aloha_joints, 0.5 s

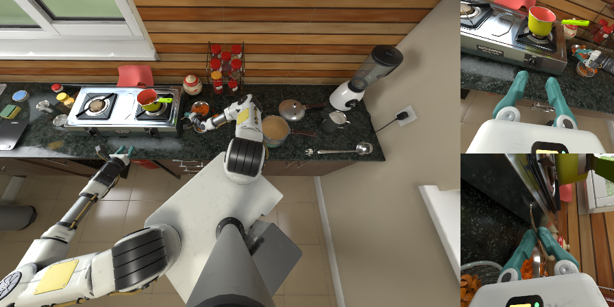R joints 58 106 44 83 -51 -39 53, 583 -250 95, 94 10 -31, 31 3 95, 1. L joints 67 92 62 111 24 -3 -125, 533 111 234, 63 -63 -45, -70 -71 0, 29. Torso joints 887. Camera -17 -39 913, 26 -25 -93, -70 -71 0
[1.169, 1.601, 1.084, 1.937, 0.415, -0.047, -2.187, 0.40, 1.009, 1.856, 0.772, 1.454, -0.886, -0.680, 0.924, 0.02, 0.887]

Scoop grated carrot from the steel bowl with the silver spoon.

[1.169, 1.601, 1.084, 1.936, 0.415, -0.047, -2.187, 0.40, 1.015, 1.886, 0.767, 1.493, -0.930, -0.827, 0.860, 0.00, 0.887]
